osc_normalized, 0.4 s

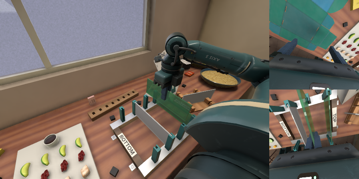R 313 -370 192, 0 0 -100, -1 -100 0, 4. L 340 418 216, 0 0 -100, 30 -95 0, 110. Base. Camera 99 -52 492, 65 -48 -59, -60 -80 0

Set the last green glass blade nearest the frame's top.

[0.002, 0.002, -0.197, 0.000, 0.000, 0.000, 0.99, 0.000, 0.000, 0.000, 0.000, 0.000, 0.000, -1.00, 0.000, 0.000, 0.000]
